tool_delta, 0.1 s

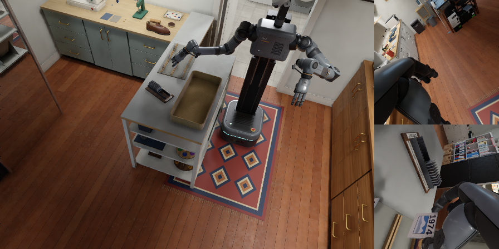R -23 1448 1751, -46 82 33, -61 -2 -79, 30, tips 18 13 123, 26 76 125, 6 44 70, -13 40 62. L 765 1203 1168, 0 100 0, 29 0 96, 96, tips 17 13 122, 29 -106 123, 6 -107 125, -18 -107 121. Base. Camera 1583, 4 79 61, 100 -6 0

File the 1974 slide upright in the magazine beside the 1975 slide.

R509552494504499502485t501503500i500497500m500500501r500500500 L500500500500500500500 B500500500
